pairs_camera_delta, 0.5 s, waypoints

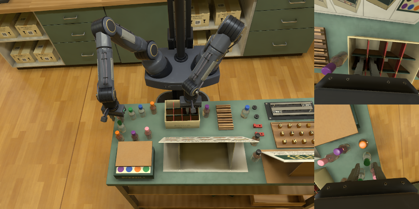R -207 79 1328, 10 55 83, -97 -13 20, 40. L 183 39 1386, 9 56 83, -100 3 9, 17. Base. Camera 1255, -10 -55 -83

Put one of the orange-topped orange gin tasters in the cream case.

R: position x=+0 y=+0 z=+0 | L: position x=-60 y=-41 z=-38 rotation rx=+0.9 ry=+5.2 rz=+6.7 grip=+23
